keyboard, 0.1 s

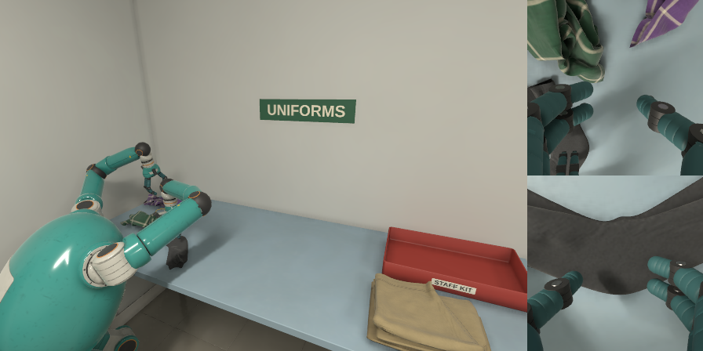R -438 679 1214, 0 100 0, -66 0 76, 60, tips 0 -39 146, 12 38 147, -12 38 147. L -567 535 1420, 12 97 22, 66 -24 71, 40, tips 0 29 146, 12 -28 147, -12 -28 147. Base. Camera 735, -1 32 95, 100 3 0

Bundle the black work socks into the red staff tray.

L> x1
